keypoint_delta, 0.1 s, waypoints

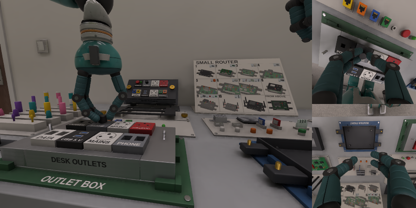R 264 -83 202, 0 100 0, -99 0 11, 30, tips 0 -24 146, 12 23 147, -12 23 147. L -117 66 278, 1 100 1, 98 -2 20, 8, tips 0 13 145, 12 -11 146, -12 -14 146. Base. Camera 133, 0 16 99, 100 0 0

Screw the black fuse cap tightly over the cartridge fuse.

R499500500505501499497501500t500500500i500500500m500500500 L500500499488500480509500512t500491497i500503499m500506498 B500500500
